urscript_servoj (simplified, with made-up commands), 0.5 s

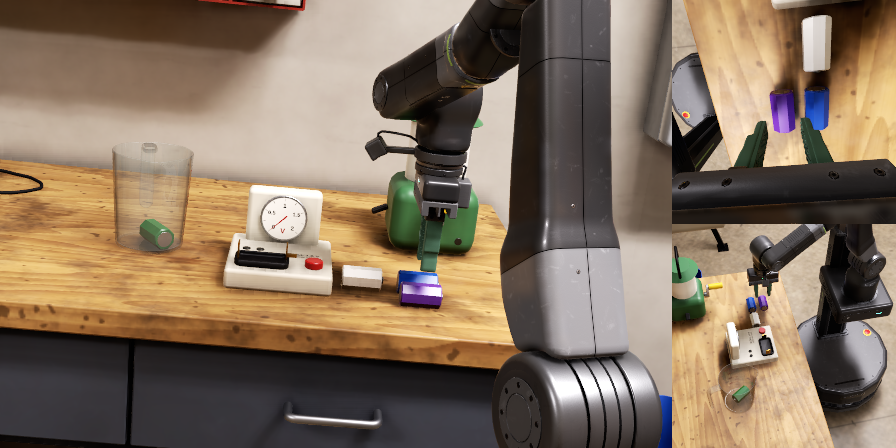R joints 71 27 87 0 66 -71, 149 -457 72, 0 0 -100, 0 -100 0, 37. Torso joints 402. Camera 336 826 490, -4 -96 -29, -99 2 10
servoj([1.2371, 0.4721, 1.5187, -0.0017, 1.1477, -1.2358])
rq_move(170)
set_torso([0.402])

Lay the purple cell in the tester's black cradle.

servoj([1.2347, 0.5347, 1.5758, -0.0019, 1.0288, -1.2330])
